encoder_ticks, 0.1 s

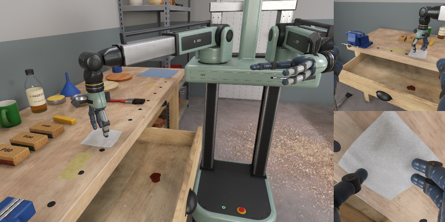R joints 34 87 220 0 -87 96, 582 -523 915, 0 0 -100, -64 -77 0, 59, tips 0 -39 145, 12 38 146, -12 38 146. L joints 9 87 14 85 -74 -5, 577 12 1147, 41 -91 -11, -91 -40 -5, 126, tips 0 75 145, 12 -74 147, -12 -74 147. Torso joints 688. Camera 1222 -106 1292, -89 -24 -39, -25 97 -2
2430,3034,220,2048,1060,3140,59,0,-39,145,12,38,146,-12,38,146,2145,3035,14,3011,1203,1996,126,0,75,145,12,-74,147,-12,-74,147,688

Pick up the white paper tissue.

2430,3028,221,2048,1065,3140,59,0,-39,145,12,38,146,-12,38,146,2145,3035,14,3011,1203,1996,126,0,75,145,12,-74,147,-12,-74,147,688
